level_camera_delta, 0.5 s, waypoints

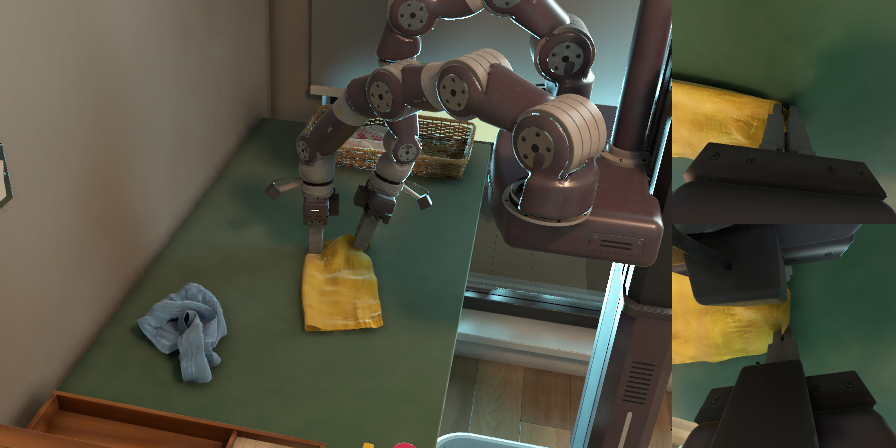R 70 940 1444, -33 94 -11, -8 9 99, 3. L -22 950 1442, 0 100 -5, 1 5 100, 9. Base. Camera 1744, 1 53 85, 100 -2 0

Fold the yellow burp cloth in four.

R501485492500502499497 L501486491500498500495 B500500500
